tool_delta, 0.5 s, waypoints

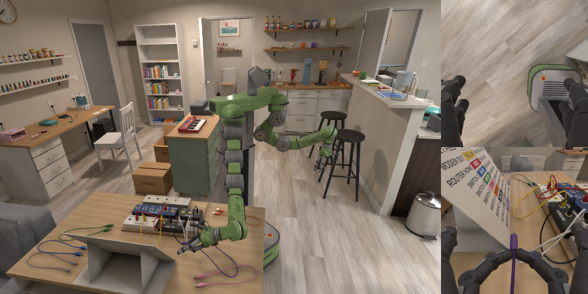R -182 860 827, -89 41 20, 22 -1 98, 126, tips 18 -83 142, 18 82 143, -18 8 142, -18 -11 141. L 691 868 1475, 0 100 0, -80 0 -61, 126, tips 18 74 147, 18 -74 147, -18 -74 147, -18 74 147. Base. Camera 1775, -2 43 90, 100 4 0

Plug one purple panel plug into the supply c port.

R569507448512480516500t500500500i500500500m500488494r500512494 L500500500500500500500 B500500500
